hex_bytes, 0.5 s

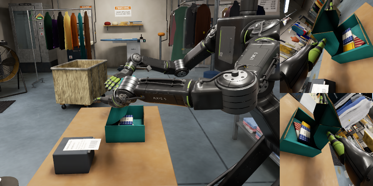R -111 336 1147, -28 94 -19, -35 -29 -89, 28, tips 55 104 74, 25 142 99, 4 153 102, -18 145 97, -40 123 85. L -113 336 797, -29 94 18, 35 28 -89, 28, tips 56 -104 74, 26 -141 100, 5 -153 102, -18 -145 97, -40 -123 85. Base. Camera 458, -1 28 96, 100 2 0

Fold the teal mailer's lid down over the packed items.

8D978389A800800800B0480E7F780C81180D7D98008008008008008008008008008E087888E800800800B1F8088007FE8027F87E3800800800800800800800800800800800800
